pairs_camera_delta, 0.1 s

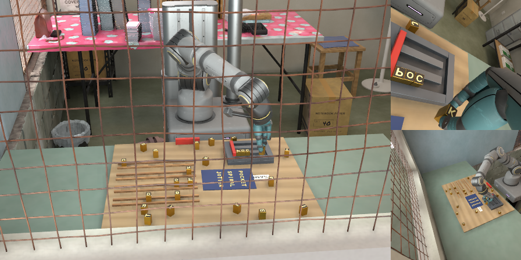R 194 50 1359, 2 95 32, 49 -29 82, 4, tips 13 27 104, 13 51 105, 6 38 53. Base. Camera 743, -1 -89 -45

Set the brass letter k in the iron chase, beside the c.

position x=-14 y=-14 z=+29 rotation rx=-1.6 ry=-21.3 rz=-6.7 grip=-4 thumb thumb_x=+1 thumb_y=+14 thumb_z=-5 index index_x=+2 index_y=-14 index_z=-5 middle middle_x=+0 middle_y=+0 middle_z=+0 | base forward=+0 left=+0 turn_left=+0.0
